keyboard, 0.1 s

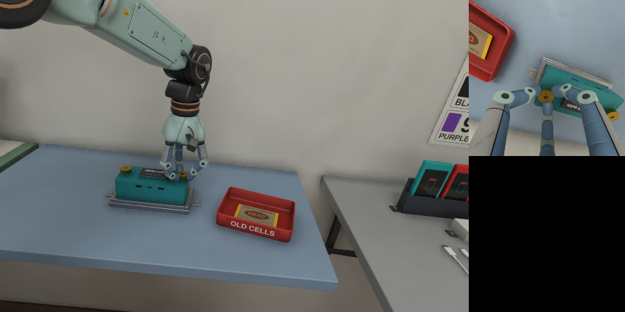R -82 344 586, 0 100 0, -98 0 18, 20, tips 0 -19 146, 15 8 145, -14 10 146. Camera 1275, 5 44 90, 99 -12 0

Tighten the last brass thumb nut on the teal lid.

> w1 e13 x15
